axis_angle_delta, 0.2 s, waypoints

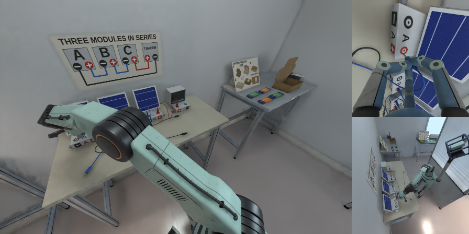R 725 177 973, 58 -18 -79, 64 -50 58, 1, tips 0 -5 139, 10 2 143, -10 2 143. Base. Camera 38 150 1443, 54 -55 -63, -71 -70 0

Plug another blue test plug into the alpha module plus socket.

position: 1.2 -0.6 -0.5; rotation: -0.92 -0.22 0.31 11.1; gripper: 1.9; thumb: 0.0 1.3 -0.9; index: -2.9 -1.3 -2.4; middle: 2.9 -1.2 -2.4
